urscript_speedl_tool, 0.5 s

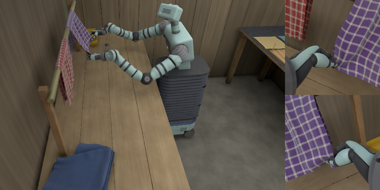R -399 871 1690, -40 37 -84, -91 -5 41, 0, tips 14 30 105, 18 42 105, 4 39 105. L -361 872 1422, -62 38 69, 75 4 66, 0, tips 13 -37 105, 19 -43 106, 3 -39 106. Base. Camera 1893, 2 66 75, 100 -4 0

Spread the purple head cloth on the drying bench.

speedl(in_tool([-0.050, -0.081, -0.034, 0.10, -0.18, 0.27]), a=5) # right
rq_move(255) # right
set_thumb([0.000, 0.000, 0.000]) # right
set_index([0.000, 0.000, 0.000]) # right
set_middle([0.000, 0.000, 0.000]) # right
speedl(in_tool([-0.052, 0.081, -0.036, -0.12, -0.19, -0.26]), a=5) # left
rq_move(255) # left
set_thumb([0.000, 0.000, 0.000]) # left
set_index([0.000, 0.000, 0.000]) # left
set_middle([0.000, 0.000, 0.000]) # left
set_base([0.000, 0.000, 0.000])
